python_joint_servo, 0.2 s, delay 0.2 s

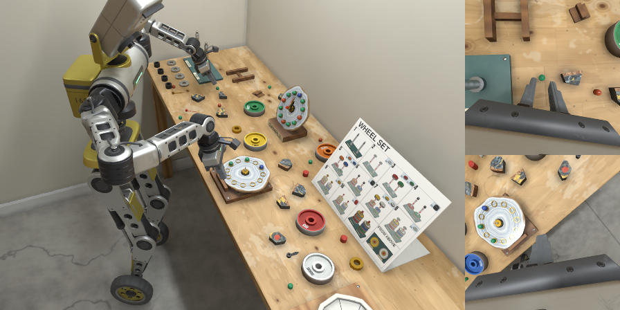R joints 108 63 -109 121 -99 74 59, 434 -251 173, 30 0 -96, 1 -100 0, 0. L joints 91 115 -116 118 -116 43 26, 298 518 53, 45 11 -89, 23 -97 -1, 25. Torso joints 466. Base. Camera 541 -1175 1088, -6 74 -66, 99 10 2
right.servo_j([1.889, 1.096, -1.898, 2.106, -1.725, 1.297, 1.025])
right.gripper.move(0.000)
left.servo_j([1.585, 2.013, -2.024, 2.059, -2.020, 0.745, 0.454])
left.gripper.move(0.025)
torso.move(0.466)
base.move(0.000, 0.000, 0.000)

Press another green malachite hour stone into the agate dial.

right.servo_j([1.890, 1.096, -1.898, 2.106, -1.723, 1.298, 1.024])
left.servo_j([1.620, 1.913, -2.151, 1.969, -2.089, 0.656, 0.534])
